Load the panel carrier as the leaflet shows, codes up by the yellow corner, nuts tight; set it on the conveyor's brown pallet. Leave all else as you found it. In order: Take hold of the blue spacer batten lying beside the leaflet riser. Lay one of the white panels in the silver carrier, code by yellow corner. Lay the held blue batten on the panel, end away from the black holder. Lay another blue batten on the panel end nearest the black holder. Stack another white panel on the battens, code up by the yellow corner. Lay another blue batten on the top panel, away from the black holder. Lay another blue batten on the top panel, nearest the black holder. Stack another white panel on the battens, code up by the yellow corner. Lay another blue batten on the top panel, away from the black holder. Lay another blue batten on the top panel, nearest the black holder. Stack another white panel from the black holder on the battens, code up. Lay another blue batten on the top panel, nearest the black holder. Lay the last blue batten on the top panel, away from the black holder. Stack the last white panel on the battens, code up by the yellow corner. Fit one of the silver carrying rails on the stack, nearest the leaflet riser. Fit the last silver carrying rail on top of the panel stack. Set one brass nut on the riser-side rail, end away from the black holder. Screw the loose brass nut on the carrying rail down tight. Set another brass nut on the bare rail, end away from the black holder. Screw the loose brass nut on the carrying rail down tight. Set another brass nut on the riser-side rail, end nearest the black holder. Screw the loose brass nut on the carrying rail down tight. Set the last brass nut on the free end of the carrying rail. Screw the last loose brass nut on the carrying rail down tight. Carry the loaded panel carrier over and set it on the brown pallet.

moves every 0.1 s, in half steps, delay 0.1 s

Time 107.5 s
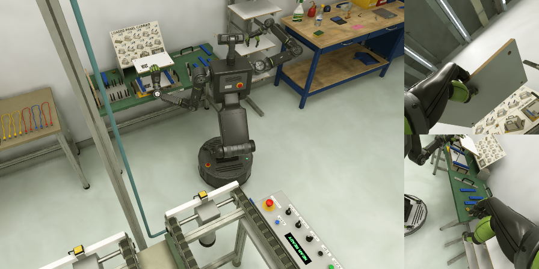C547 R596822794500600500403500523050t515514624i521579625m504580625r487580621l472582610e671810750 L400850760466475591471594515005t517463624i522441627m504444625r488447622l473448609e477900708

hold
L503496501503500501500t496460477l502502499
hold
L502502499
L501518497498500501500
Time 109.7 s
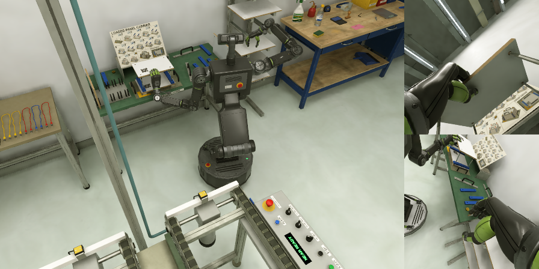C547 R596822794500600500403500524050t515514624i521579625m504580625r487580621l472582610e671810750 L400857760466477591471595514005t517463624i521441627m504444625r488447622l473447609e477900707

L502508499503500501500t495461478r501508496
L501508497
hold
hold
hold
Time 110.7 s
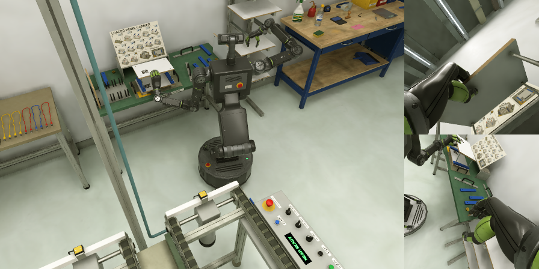C547 R596822794500600500403500524050t515514624i521579625m504580625r487580621l472582610e671810750 L400861760465481592473596509005t516463624i521442627m504444625r488447622l473447609e478901706

L500524500e502500495
L500514500
hold
L500498500
hold
L500498500
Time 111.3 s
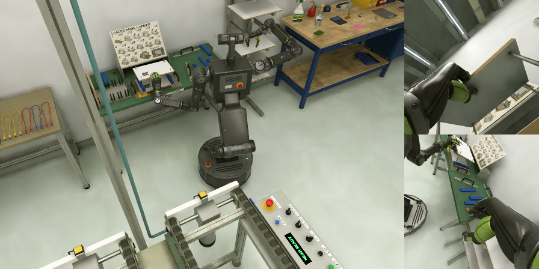C547 R596822794500600500403500524050t515514624i521579625m504580625r487580621l472582610e671810750 L400865760465481592473596509005t516463624i521442627m504444625r488447622l473447609e478901705

L501512497504500500500
L501528497
L501538497
L500542500
L500544500
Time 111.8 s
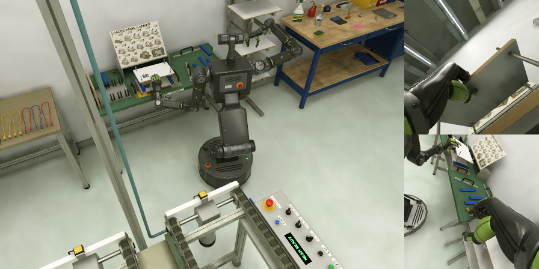C547 R596822794500600500403500524050t515514624i521579625m504580625r487580621l472582610e671810750 L400872760465480592473596510005t516463624i521442627m504444625r488447622l473447609e479901705

L500542500500500500500
L500536500497500499500
L501526497497502497500
L501514497
L500504500500500500500
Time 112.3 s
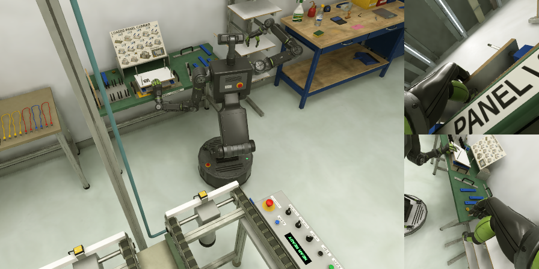C547 R596822794500600500403500524050t515514624i521579625m504580625r487580621l472582610e671810750 L400883760466484592475597508005t516463624i521442627m504444625r488447622l473447609e478901705

hold
hold
L500500500492500497500t497469485i498524488m501507496r501506497l501502499
L500498500482500492500t498489496i499509497m500502499r500502499l500501500
L499496498481500491500t500501500i500499500m500499500r500499500l500499500
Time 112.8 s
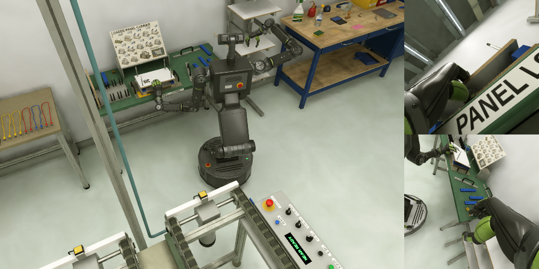C547 R596822794500600500403500524050t515514624i521579625m504580625r487580621l472582610e671810750 L400883760465490593477597501005t516463624i521442627m504444625r488447622l473447609e479901702

L501496497481500491500t500503500i500497500m500497500r500496500l500497500
L500498500476500488500t499504500i500495500m500495500r500495500l499494500
L500500500473500487500t499504500i500494499m500494500r500491500l500492500
L499500498473500487500t498501499i500497499m500497500l500493500e504498451
L499500498473500487500t498498499i500500499r500496500l500493500
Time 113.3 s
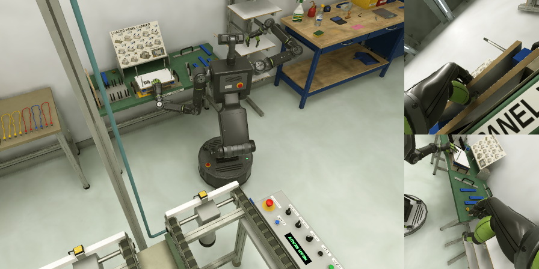C547 R596822794500600500403500524050t515514624i521579625m504580625r487580621l472582610e671810750 L400884760465516593488597479021t516473625i521436626m504438625r487439622l472441609e482901692

L500504496479500491500t498495499i500502500l500496500
L503508492487500495500t498494499
L508508484493500499500t498494499i500501500
L512504471t499495499
L514500462
